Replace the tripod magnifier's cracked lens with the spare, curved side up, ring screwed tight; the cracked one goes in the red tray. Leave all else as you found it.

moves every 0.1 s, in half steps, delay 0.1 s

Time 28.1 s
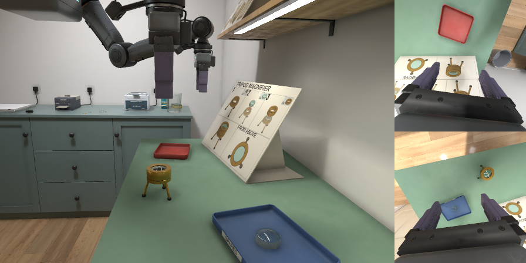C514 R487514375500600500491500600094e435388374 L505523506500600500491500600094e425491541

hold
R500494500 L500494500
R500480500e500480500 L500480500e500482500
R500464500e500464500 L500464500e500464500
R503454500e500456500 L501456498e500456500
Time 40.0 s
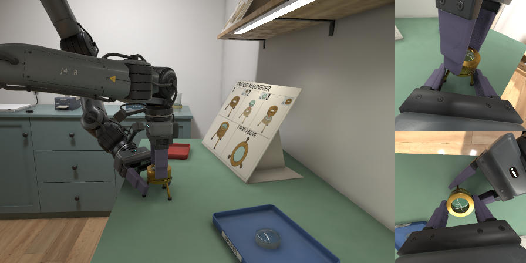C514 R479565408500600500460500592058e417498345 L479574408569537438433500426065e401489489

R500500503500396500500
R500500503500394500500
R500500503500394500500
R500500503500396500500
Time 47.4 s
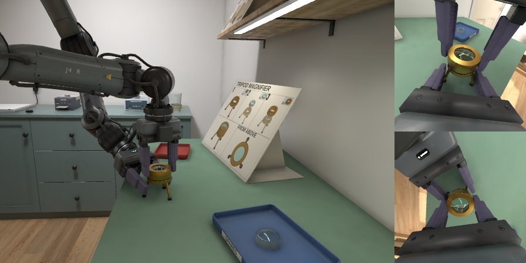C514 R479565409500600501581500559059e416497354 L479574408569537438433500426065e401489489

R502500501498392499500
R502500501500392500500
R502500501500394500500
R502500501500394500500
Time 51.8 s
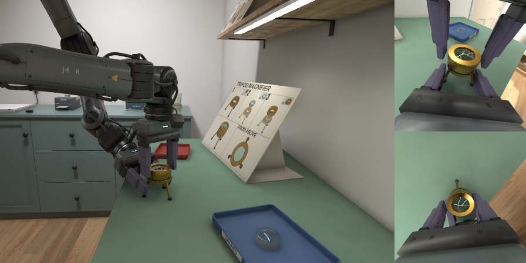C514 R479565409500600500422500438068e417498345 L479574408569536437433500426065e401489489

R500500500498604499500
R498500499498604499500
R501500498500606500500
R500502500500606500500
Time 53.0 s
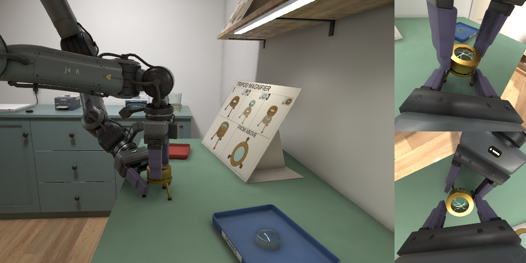C514 R479565409500600501519499598068e416498352 L479574408569536437433500426065e401489489

R500500500500606500500
R500500500500606500500e501496531
R498500499499604502500e503498512
R500500497497604500500e504500501
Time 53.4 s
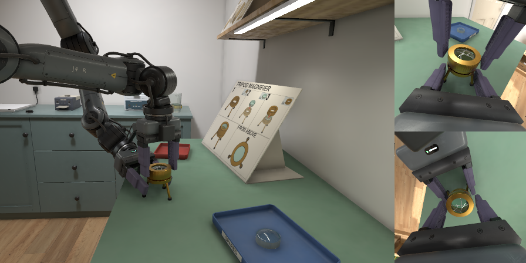C514 R479565409500600501589500545068e416497360 L479574408569536437433500426065e401489489

R498500499498600499500e502500501
R500500500500590500500e499502502
R500500500500554500500
R500500500500518500500
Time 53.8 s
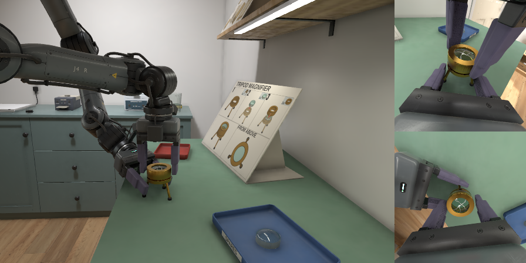C514 R479565409500600500599500486068e417497360 L479574408569536437433500426065e401489489

hold
R500500497500500500479
hold
hold
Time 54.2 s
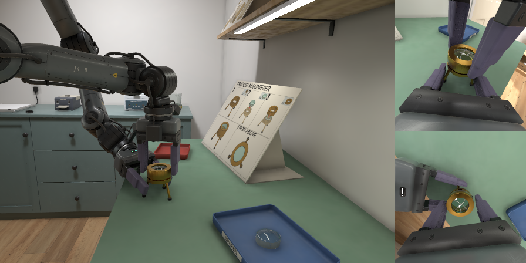C514 R479565408500600500599500483064e416497361 L479574408569536437433500426065e401489489

hold
hold
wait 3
R500500500500460500500
R500500500500418500500
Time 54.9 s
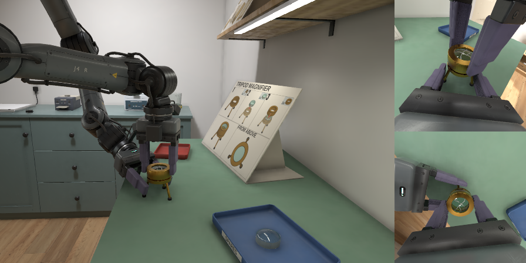C514 R479565409500600500599500483059e416497361 L479574408569536437433500426065e401489489

R502500501500400500500
R502500501500394500500
R500500500500392500500
R500500500498394499500
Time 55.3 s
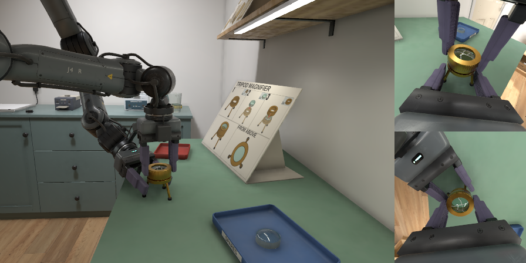C514 R479565408499600500586500550059e416498353 L479574408569537438433500426065e401489489

R502500501498394499500
R502500501500392500500
R500500503500394500500
R500500503500394500500
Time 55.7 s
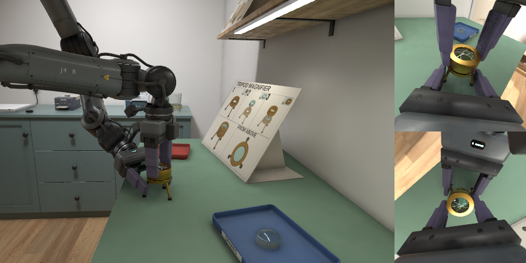C514 R479565409500600500512500599059e416498347 L479574408569537438433500426065e401489489

R500500503500394500500
R500500503500394500500
R499500502500394500500
R499500502500394500500
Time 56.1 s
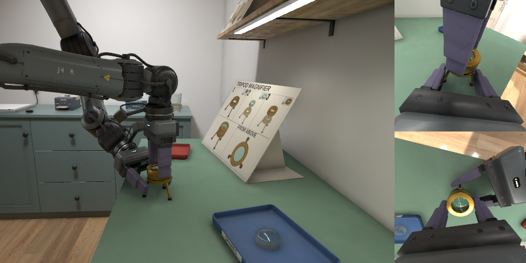C514 R479565409500600500436500577059e416498345 L479574408569537438433500426065e401489489

R499500502500394500500
R499500502500394500500
R499500502500394500500
R499500502500396500500
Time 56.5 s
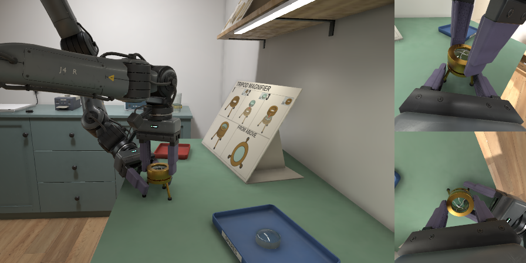C514 R479565409500600500400500506059e417498344 L479574408569537438433500426065e401489489

R499500502500396500500
R499500502500394500500
R499500502500394500500
R500500500500394500500
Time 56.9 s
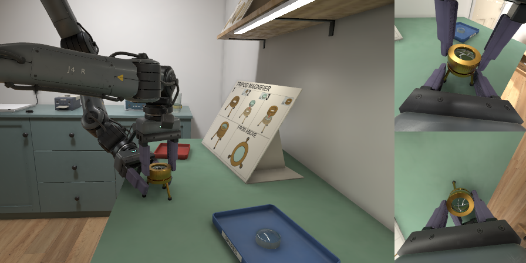C514 R479564409500600500420500440059e420498345 L479574408569536438433500426065e401489489

R500500500500396500500
R500500500500394500500
R500500500500394500500
R500500500500396500500e535496498
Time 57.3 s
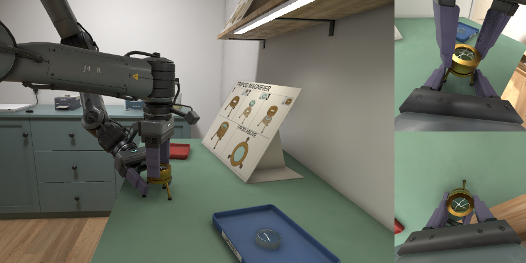C514 R479564409500600500499500400059e429497346 L479574408569537437433500426065e401489489

R500500500500396500500e518498497
R500500500500394500500e504500498
R500500500500394500500e500500497
R500500500500396500500e502500497
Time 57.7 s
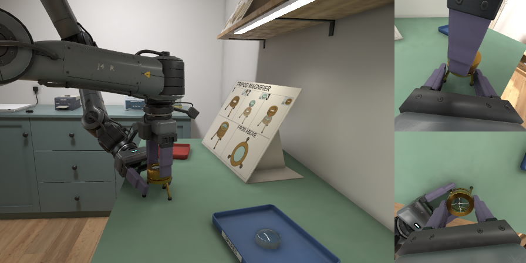C514 R479564408500600500564500423059e431497346 L479574408569536437433500426065e401489489

R500500500500398500500e521498493
R500500500500408500500
R500496500502446501500e521496499
R500492500502482501500
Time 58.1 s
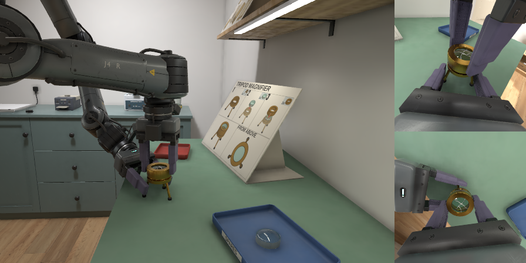C514 R479564408501600500599499489059e435496345 L479574408569536437433500426065e401489489

R499494502e482504513
R500496500e480504512
hold
hold
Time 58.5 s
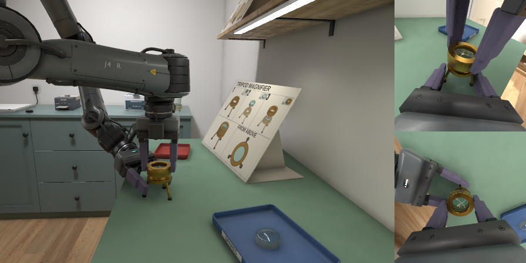C514 R479563409500600500600500497059e433497347 L479574408569536437433500426065e401489489

hold
R499482502e469504532 L497504500
R502464501500502500500e440504565 L497502500
R507460498500514500500e438500568
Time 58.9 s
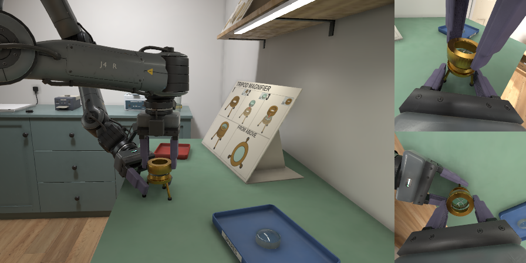C514 R480560409500600501600500497059e430497350 L479574408569537437433500426065e401489490

R517466491498524499500e453498549 L499500502
R523480488497532500500e478500521
R526492487497534500500
R529496490500534500500
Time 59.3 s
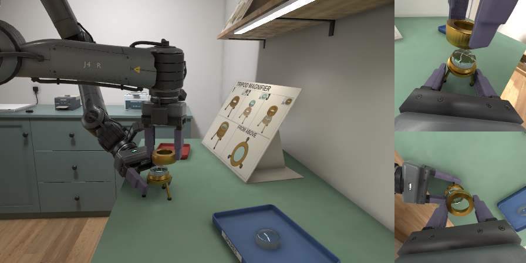C514 R483555407500600500597500478059e420497360 L479574408569537438433500426065e401489490

R529498490501536498500
R527500488501536498500
R527502488500534500500
R529506490500534500500
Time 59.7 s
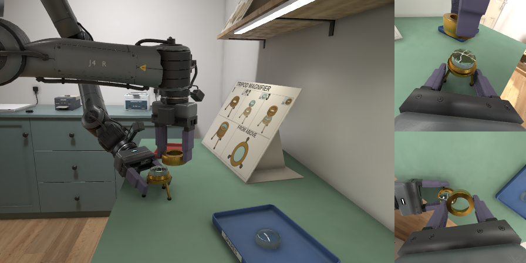C514 R490554405500600500588500452059e423497359 L479574408569537437433500426065e401489490

R529508490500536500500
R530512488500536500500
R530516488498534499500
R530520488500534497500
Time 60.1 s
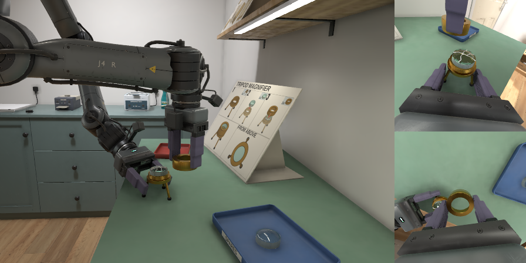C514 R496557402500600500572500430059e428497357 L479574408569537437433500426065e401489490

R530526488501534498500
R531532487500534500500
R533536488500534500500
R534540486501536498500
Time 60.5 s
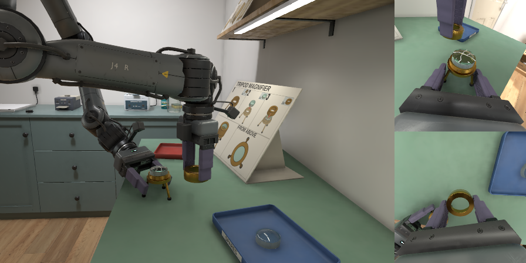C514 R504564399500600500548500412059e436496350 L479574408569537437433500426065e401489490

R533542488501534498500
R522544492500522500500
R510544498500510500500
R503536500501504498500
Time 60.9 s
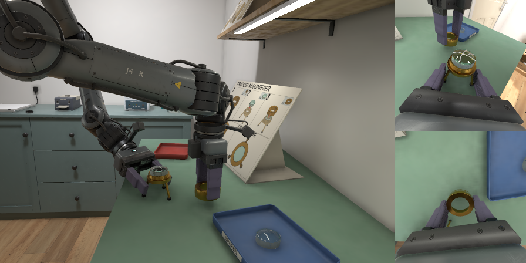C514 R509574397500600500532500405059e443494347 L479574408569537437433500426065e401489490

R501524498501502498521 L500502500500500500521
R500512500500500500500
hold
R500500500
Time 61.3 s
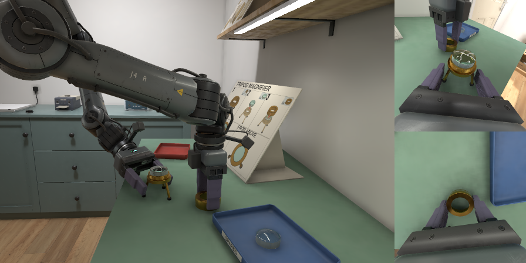C514 R509578397500600500531500405059e444494347 L479574409569537437433500426079e401489490

hold
hold
hold
hold
R500484500 L500494500503500502500
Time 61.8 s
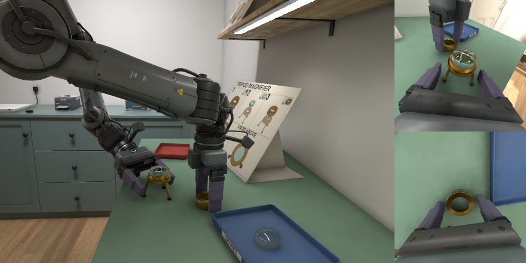C514 R509578397500600500531500405080e444494347 L479574408569537437433500426086e401489490

R501466498500500500486 L500490500505500504500
R505448494e474508513 L502484501505500507500
R512438482 L501480498508498509500
R531454458 L501474498511498512500
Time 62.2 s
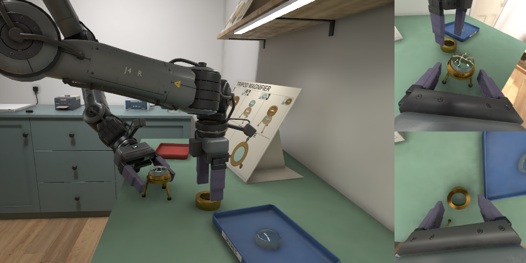C514 R510569396500600500531500405080e441495348 L479571408567542439433500426086e402487493

R550478435 L501470498512500514500
R557494423 L503468500512500514500
R556500424 L503470500513500513500
R554502426 L500470497513500513500
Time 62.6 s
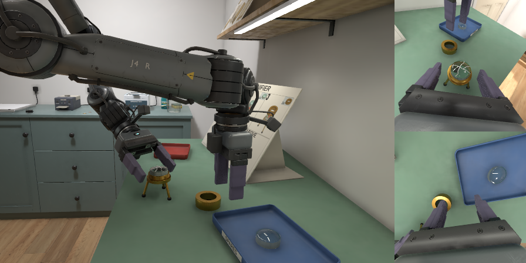C514 R521564382500600500531500405066e444494347 L479565408563554444433500425086e405483500

R556500424e539484477 L501472498511500512480
R552500429 L507482498508500509500
R543502440 L509494492507500508500
R532500457 L507500491
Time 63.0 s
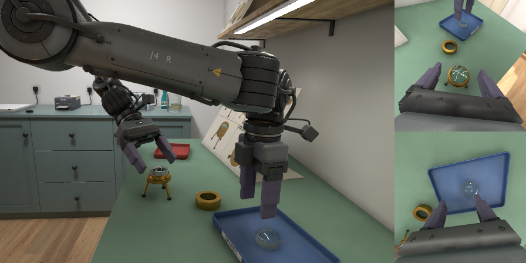C514 R532565367500600500531500405066e452490342 L480560408558563449434500425086e409479504

R520500472 L506504492
R509502489
L500502500
hold
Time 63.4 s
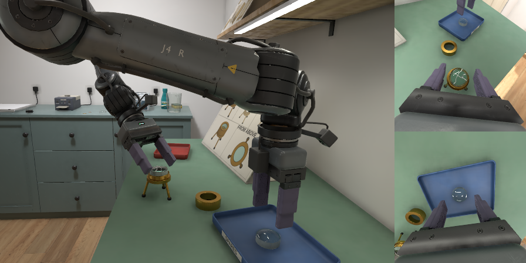C514 R536565361500600500531500405066e457488339 L481561406557564449434500425066e410479502

hold
hold
R499518502 L500502500
R499536502
R499542502 L501504498
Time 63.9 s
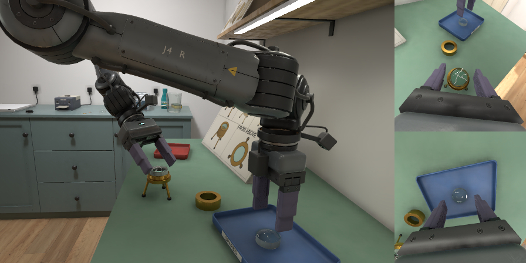C514 R536568362500600500531500405066e457488339 L481561407557564449434500425066e410479502

R500538503 L501504498
R500534500
R498528499 L500502500
R500516500
